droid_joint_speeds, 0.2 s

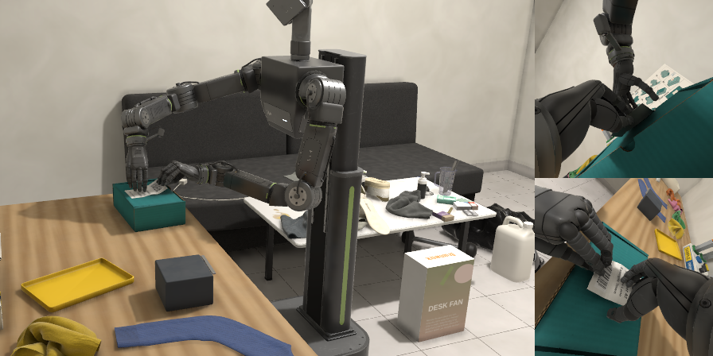R joints 72 20 -79 70 87 -65 -33, 573 -23 876, -3 -17 -98, 20 96 -17, 50, tips 13 8 105, 17 71 106, 3 71 105, -10 71 102, -23 72 92. L joints 10 8 -53 99 -80 -57 84, 520 -4 881, 86 5 -50, -50 -2 -87, 0, tips 13 -33 104, 18 -42 105, 3 -43 105, -10 -39 101, -23 -40 92. Torso joints 711. Base. Camera 1012 1788 1499, -41 -86 -31, -91 42 3

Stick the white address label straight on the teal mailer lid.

[-0.07, -0.01, -0.01, -0.03, -0.03, 0.05, -0.03, 0.37, 0.000, 0.000, 0.000, 0.000, 0.000, 0.000, 0.000, 0.000, 0.000, 0.000, 0.000, 0.000, 0.000, 0.000, 0.000, 0.00, 0.00, 0.00, 0.00, 0.00, 0.00, 0.00, 1.00, 0.000, 0.000, 0.000, 0.000, 0.000, 0.000, 0.000, 0.000, 0.000, 0.000, 0.000, 0.000, 0.000, 0.000, 0.000, 0.000, 0.000, 0.000, 0.00]
